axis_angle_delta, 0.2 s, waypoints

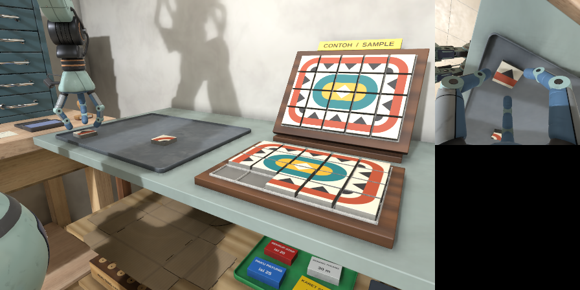R 354 292 45, 0 0 -100, 100 -9 0, 64, tips 0 -40 146, 35 20 146, -35 20 146. Base. Camera -68 -480 229, 78 54 -31, 56 -83 -1

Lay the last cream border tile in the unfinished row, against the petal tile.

position: 0.1 0.3 -0.2; rotation: 0.84 -0.22 0.50 0.3; gripper: 6.5; thumb: 0.0 0.0 0.0; index: 0.0 0.0 0.0; middle: 0.0 0.0 0.0
base: 0.0 0.0 0.0
